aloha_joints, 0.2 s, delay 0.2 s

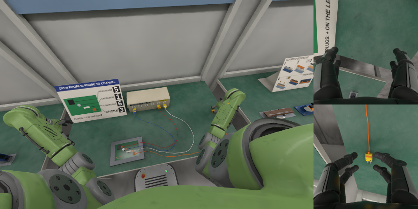R joints 46 9 24 80 142 115 5, 445 -569 68, 22 -22 -95, 1 98 -22, 38, tips 19 -27 147, 18 27 147, -18 27 147, -18 -27 147. L joints 42 -4 57 65 114 159 86, 419 476 136, 5 -3 -100, -96 -27 -4, 126, tips 18 74 147, 18 -74 147, -18 -74 147, -18 74 147. Torso joints 779. Base. Head -11 55. Camera 103 -14 765, 56 -11 -82, -18 -98 0
[0.726, -0.062, 0.995, 1.127, 1.993, 2.778, 1.504, 1.00, 0.018, 0.074, 0.147, 0.018, -0.074, 0.147, -0.018, -0.074, 0.147, -0.018, 0.074, 0.147, 0.799, 0.148, 0.417, 1.391, 2.479, 2.013, 0.094, 0.30, 0.019, -0.027, 0.147, 0.018, 0.027, 0.147, -0.018, 0.027, 0.147, -0.018, -0.027, 0.147, 0.779, 0.000, 0.000, 0.000, -0.185, 0.959]

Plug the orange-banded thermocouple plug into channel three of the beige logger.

[0.728, -0.066, 0.998, 1.128, 1.992, 2.779, 1.502, 1.00, 0.018, 0.074, 0.147, 0.018, -0.074, 0.147, -0.018, -0.074, 0.147, -0.018, 0.074, 0.147, 0.797, 0.257, 0.387, 1.243, 2.448, 2.068, 0.066, 0.30, 0.019, -0.027, 0.147, 0.018, 0.027, 0.147, -0.018, 0.027, 0.147, -0.018, -0.027, 0.147, 0.779, 0.000, 0.000, 0.000, -0.184, 0.959]
